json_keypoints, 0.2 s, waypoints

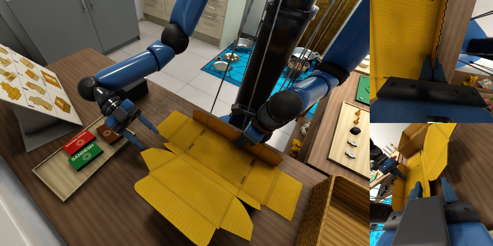R 565 -126 874, -4 92 -39, 94 -10 -33, 50. L 344 90 791, 0 -26 -97, -100 0 0, 7. Base. Camera 736 126 1308, -51 -36 -78, -60 80 2
{"right": {"points": [569.6, -236.6, 920.1, 532.1, -122.5, 885.5, 597.4, -129.4, 862.2]}, "left": {"points": [344.1, 120.9, 906.8, 330.1, 89.7, 791.0, 357.3, 89.7, 790.9]}, "base": [0.0, 0.0, 0.000]}

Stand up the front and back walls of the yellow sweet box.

{"right": {"points": [572.5, -241.1, 926.1, 533.5, -130.3, 883.5, 599.7, -136.8, 862.8]}, "left": {"points": [344.0, 120.5, 901.7, 333.6, 89.3, 785.8, 354.4, 89.4, 785.8]}, "base": [0.0, -0.1, 0.000]}
